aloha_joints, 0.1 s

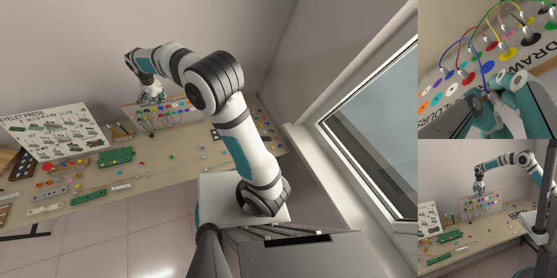R joints -40 35 77 -5 58 31, 580 416 272, 17 4 -99, 96 20 17, 39, tips 0 28 100, 15 -5 146, 16 22 146, -16 22 147, -15 -5 147. Torso joints 709. Base. Camera 7 184 837, 48 -4 -88, -8 -100 0
[-0.703, 0.616, 1.351, -0.090, 1.020, 0.537, 0.24, 0.000, 0.028, 0.100, 0.015, -0.005, 0.146, 0.016, 0.022, 0.146, -0.016, 0.022, 0.147, -0.015, -0.005, 0.147, 0.709, 0.000, 0.000, 0.000]

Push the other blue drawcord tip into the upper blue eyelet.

[-0.718, 0.568, 1.444, -0.152, 0.902, 0.582, 0.24, 0.000, 0.028, 0.101, 0.016, -0.005, 0.147, 0.017, 0.022, 0.146, -0.016, 0.022, 0.147, -0.015, -0.005, 0.146, 0.709, 0.000, 0.000, 0.000]
